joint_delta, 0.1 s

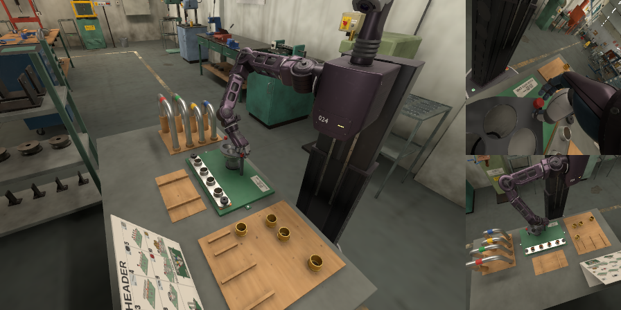R joints 64 97 -109 115 122 -46 -104, 218 -321 139, -2 1 -100, -5 100 1, 29, tips 13 19 105, 20 61 105, 5 60 106, -9 36 48, -18 34 44. Torso joints 761. Base. Camera 785 266 741, -53 -60 -60, -76 65 1

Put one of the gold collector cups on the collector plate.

R515537545539484451547505t500497500i500502500m500502500r500499503l500500503 B500500500
